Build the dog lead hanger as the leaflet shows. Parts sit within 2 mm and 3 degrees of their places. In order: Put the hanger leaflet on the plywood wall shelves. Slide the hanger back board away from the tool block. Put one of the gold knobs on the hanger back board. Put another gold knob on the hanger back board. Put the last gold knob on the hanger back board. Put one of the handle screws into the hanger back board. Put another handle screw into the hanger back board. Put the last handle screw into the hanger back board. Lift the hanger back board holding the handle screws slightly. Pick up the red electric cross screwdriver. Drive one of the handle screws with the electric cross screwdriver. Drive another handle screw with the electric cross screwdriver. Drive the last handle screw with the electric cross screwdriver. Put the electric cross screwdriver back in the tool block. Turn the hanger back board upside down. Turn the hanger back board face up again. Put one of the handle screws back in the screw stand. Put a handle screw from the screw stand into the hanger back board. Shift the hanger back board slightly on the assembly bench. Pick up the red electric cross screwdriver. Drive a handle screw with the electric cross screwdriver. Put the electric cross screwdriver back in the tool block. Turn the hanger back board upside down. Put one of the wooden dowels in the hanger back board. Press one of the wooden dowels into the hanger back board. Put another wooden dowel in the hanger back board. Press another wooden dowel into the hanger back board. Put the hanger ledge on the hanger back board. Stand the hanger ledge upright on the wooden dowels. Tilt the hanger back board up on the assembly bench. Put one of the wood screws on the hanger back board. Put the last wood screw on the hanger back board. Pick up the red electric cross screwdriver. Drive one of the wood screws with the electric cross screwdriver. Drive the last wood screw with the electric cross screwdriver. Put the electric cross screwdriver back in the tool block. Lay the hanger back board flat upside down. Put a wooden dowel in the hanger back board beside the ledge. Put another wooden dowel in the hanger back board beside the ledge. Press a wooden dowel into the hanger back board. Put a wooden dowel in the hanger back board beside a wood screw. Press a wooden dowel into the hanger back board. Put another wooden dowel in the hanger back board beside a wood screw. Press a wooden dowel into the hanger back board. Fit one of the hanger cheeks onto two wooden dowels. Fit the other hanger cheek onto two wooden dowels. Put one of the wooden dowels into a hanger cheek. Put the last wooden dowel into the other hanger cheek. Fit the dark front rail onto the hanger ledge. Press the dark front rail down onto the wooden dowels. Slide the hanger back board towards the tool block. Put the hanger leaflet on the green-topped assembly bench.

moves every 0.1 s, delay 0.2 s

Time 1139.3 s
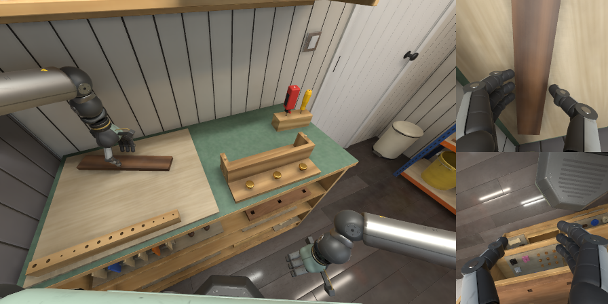C547 R571684276500600500401500485083t500449645i523550647m500549647r477550647e635582253 L391625360500600501496501400062t500540645i523461647m500461647r477461647e377531291 E502547

L499502499500499500500
L499502499t500504500
L499502499500499500500
L499502500
L500504500500499500500
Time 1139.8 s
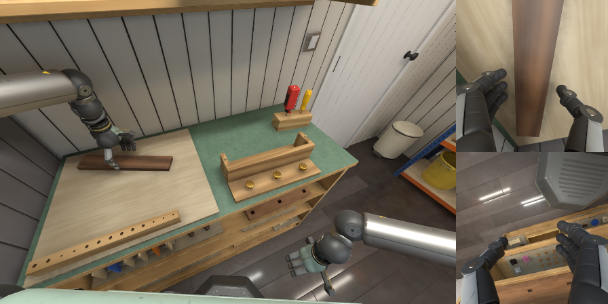C547 R571684276500600500401500485083t500449645i523550647m500549647r477550647e635582253 L391627360500600500497500400085t500552645i523450647m500450647r477450647e377532291 E502547

L500508499
L500511499
L500511499
L500509499
L500508499
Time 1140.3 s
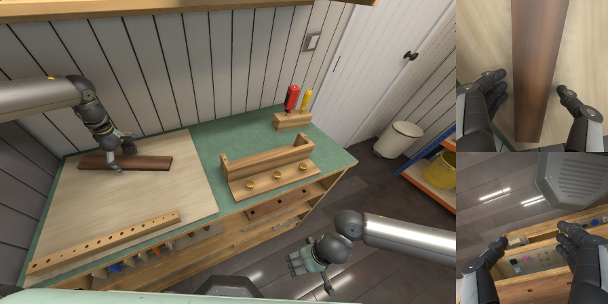C547 R571684276500600500401500485083t500449645i523550647m500549647r477550647e635582253 L390631360500600500498500400085t500552645i523449647m500450647r477450647e377533292 E502547

L501506499
hold
L500500499
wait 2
Lt500494500i500503500m500503500r500503500
Lt500493500i500505500m500505500r500505500
